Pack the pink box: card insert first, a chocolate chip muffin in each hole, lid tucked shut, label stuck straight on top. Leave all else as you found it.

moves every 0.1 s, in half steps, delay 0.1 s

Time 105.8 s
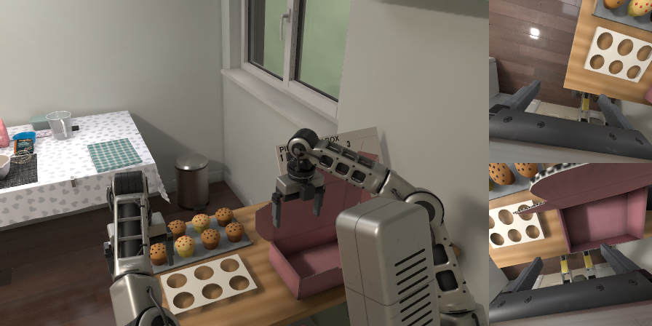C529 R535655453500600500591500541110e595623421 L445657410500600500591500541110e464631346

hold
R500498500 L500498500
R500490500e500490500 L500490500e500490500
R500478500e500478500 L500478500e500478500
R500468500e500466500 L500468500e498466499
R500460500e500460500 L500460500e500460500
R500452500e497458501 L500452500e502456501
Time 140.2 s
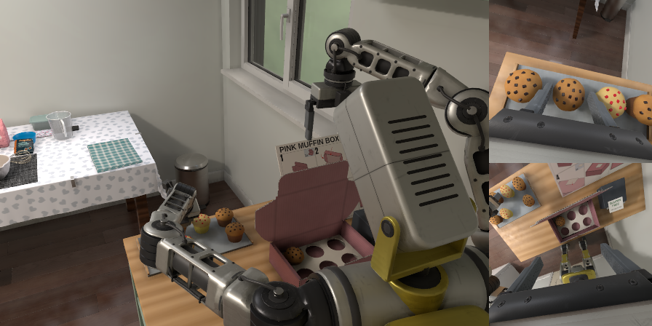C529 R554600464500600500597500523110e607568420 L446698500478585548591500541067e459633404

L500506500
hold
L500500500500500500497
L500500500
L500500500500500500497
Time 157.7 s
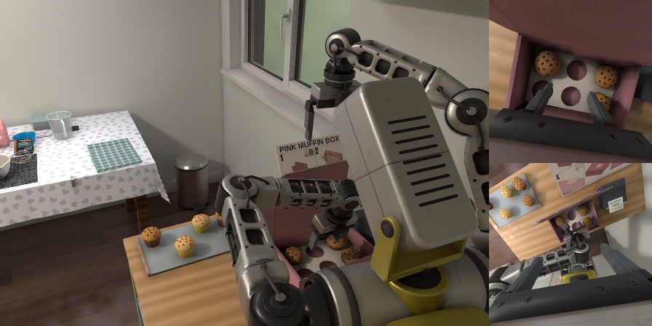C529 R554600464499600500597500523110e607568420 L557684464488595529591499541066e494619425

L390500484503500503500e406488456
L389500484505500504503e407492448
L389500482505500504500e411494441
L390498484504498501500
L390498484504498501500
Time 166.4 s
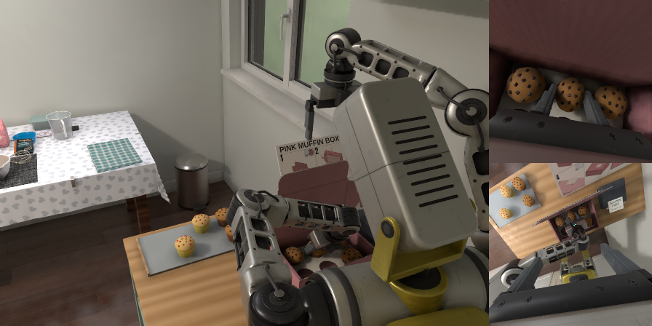C529 R554600464500600500597500523110e607568420 L555700477478585548591500541050e503630428

hold
L500498500500500500513
hold
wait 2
L500498500
L500482500
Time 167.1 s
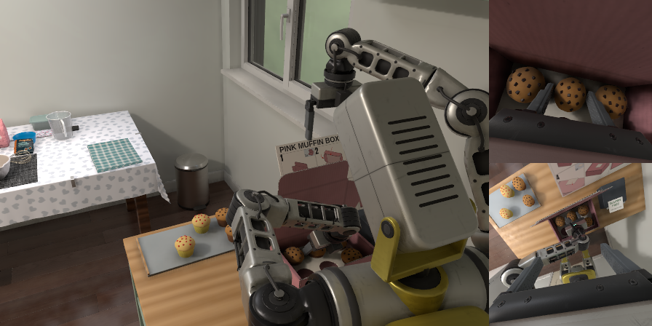C529 R554600464500600500597500523110e607568420 L555700477478585548591500541063e503630428

L499460497
L496432494
L485418488498502499503e477446493
L453440478496508500500
L418474469494512500500
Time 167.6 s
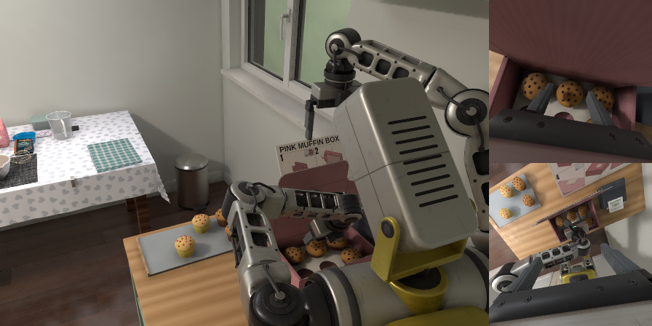C529 R554600464499600500597500523110e607568420 L554687476479585548591500540066e499623427

L398496464492512499500
L395502462492514499500
L396502463492514499500e394492441
L396502463492514499504e402490431
L398500464492514499500e408492422
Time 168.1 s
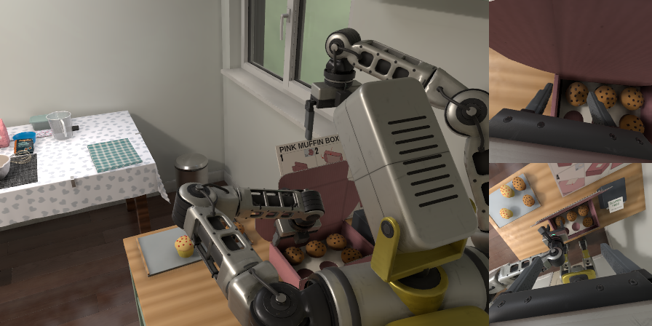C529 R554600464499600500597501523110e607568420 L532684467485588546595501530066e472619415

L396502463492514499500e415500414
L396500463492512499500
L397502467491514501500
L400502492491516501500
L409504521490516498503
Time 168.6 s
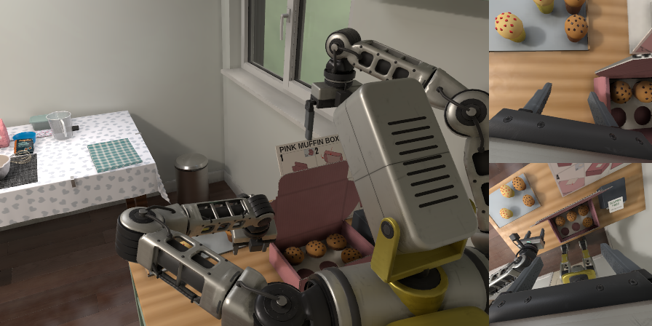C529 R554600464499600500597501523110e607568420 L504684457492591541598501518070e450619391

L431506559490516498500
L458508589492516499500e522498543
L491508603491516501500e541496571
L513506606491514501500e557502586
L531504604494514500500e569512590
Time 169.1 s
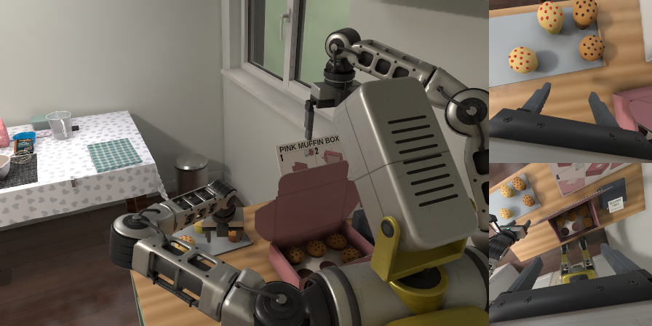C529 R554600464500600500597500523110e607568420 L486685472499594533600501501073e451620393

L538502598494514500503e575514584
L534502575496510500500e567510566
L526502550498508499500
L513500526500504500500
L505500508
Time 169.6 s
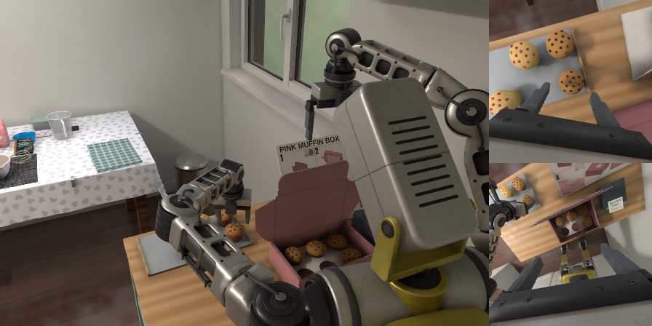C529 R554600464500600500597500523110e607568420 L493686493502596528600500491076e467623412

hold
hold
hold
hold
L500512506500500500497
L500526511
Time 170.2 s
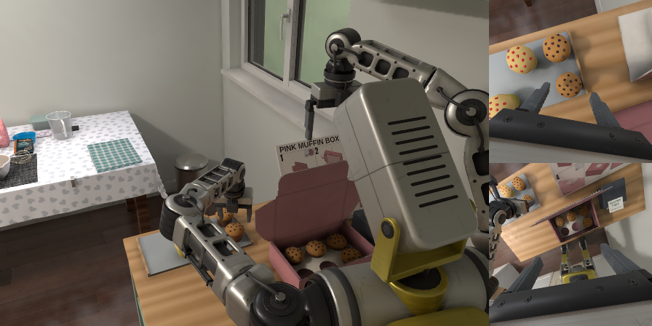C529 R554600464500600500597500523110e607568420 L494686495503596528600500490076e468623413

L500546511500500500497
L501554509
L500550504500502500497
L499536502
L500520500500500500497
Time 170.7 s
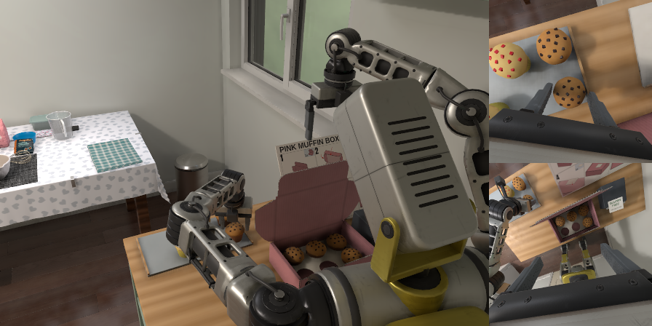C529 R554600464500600500597500523110e607568420 L494697498503596528599500490067e471630415

hold
hold
L500498500500500500497
hold
L500500500500500500497
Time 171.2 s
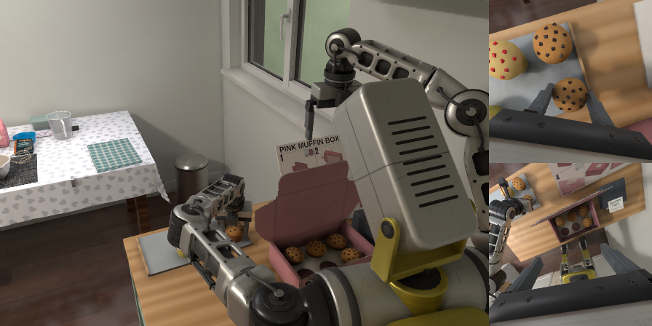C529 R554600464500600500597500523110e607568420 L494700498503596527599500490061e471631415

hold
L500498500
L500484500500500500497
L497464497
L488442481500500500497e475464482
L478432457e455456466
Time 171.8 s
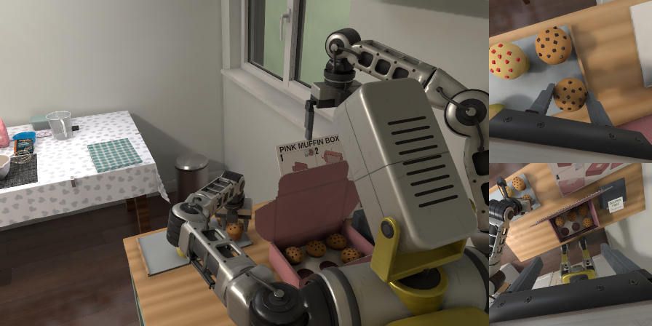C529 R554600464500600500597500523110e607568420 L493696497503596528599500490058e471629415

L470444433500498500497e438460444
L469464413e432470431
L487478403500496500497e439478430
L512482400498496499500e450482434
L531484401498496499497e466484449
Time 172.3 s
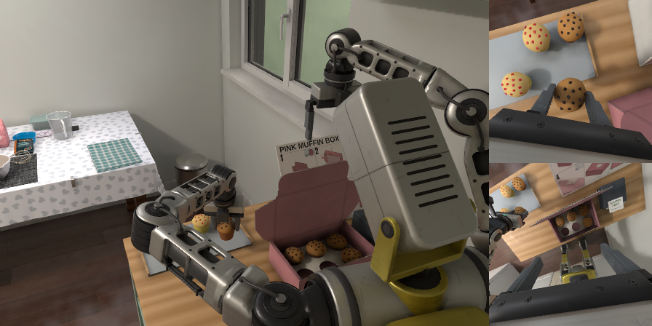C529 R554600464500600500597500523110e607568420 L488684479502596528600500491055e455620400

L542484407498494499500
L559486418498490499497
L576490435500486500500
L591494464499482502497
L600498489498480499500e555482570
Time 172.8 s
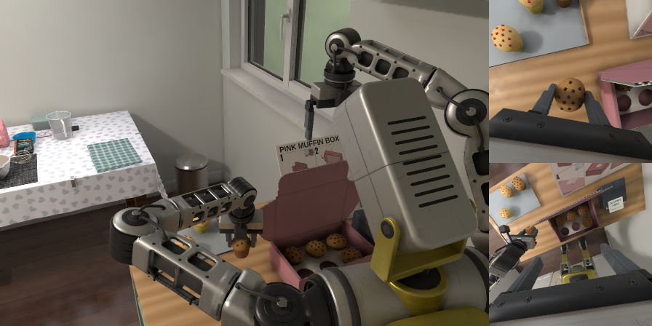C529 R554600464500600500597500523110e607568420 L501680457500596528600500499053e450616391

L606500504498480499497e570482580
L604502507500480500500e576484576
L604502507500480500497
L604500507501480498500
L604500507501478498500
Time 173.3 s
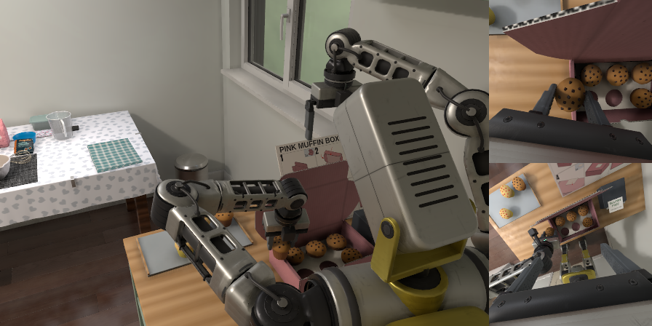C529 R554600464500600500597500523110e607568420 L529680457494596527598501518051e468612411

L604500507500478500497e600496553
L603500509500480500500e603496543
L597500509500482500500e599500533
L575500505501486498500
L550500504501490498497
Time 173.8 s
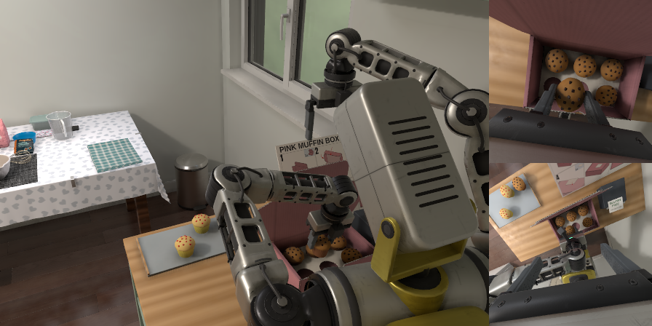C529 R554600464500600500597500523110e607568420 L556680459489596525593501536050e495612424

L523500502
L508500501
hold
hold
L500510500500500500500
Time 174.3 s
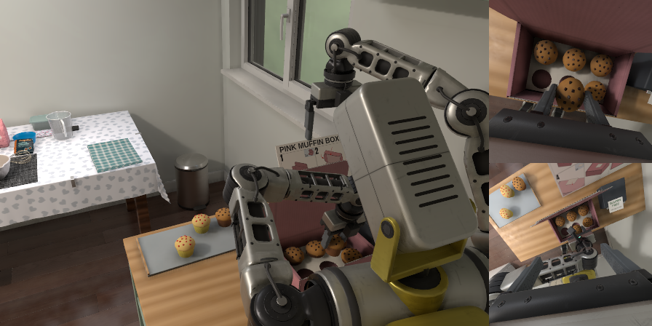C529 R554600464500600500597500523110e607568420 L563680460489596525591500541050e501613426

L499526502
L499546502
L499562502
L499570502
L499566502e509534505
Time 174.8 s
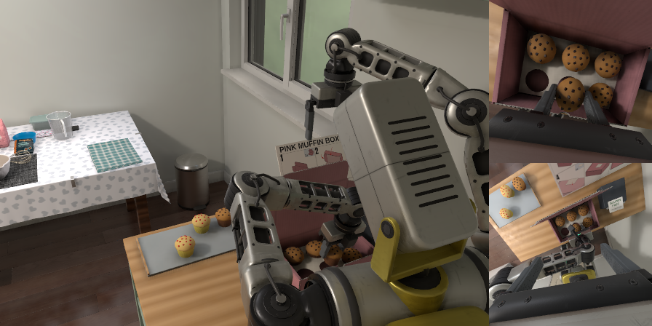C529 R554600464500600500597500523110e607568420 L563691460489596525591500541050e502618427

L500550500e509522504
L501532498
L499516497
hold
hold
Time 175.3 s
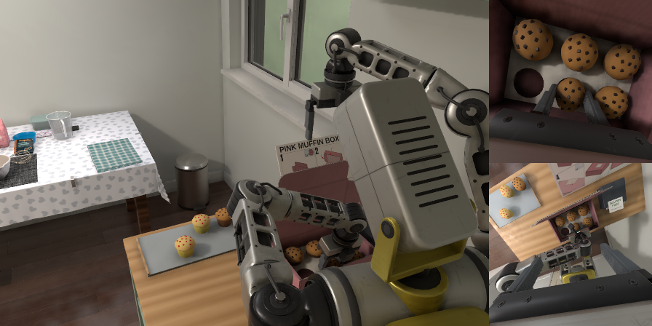C529 R554600464499600500597500523110e607568420 L563701460489596525591500541050e504624428

hold
L501500503500498500513
hold
L500500500500500500500
hold
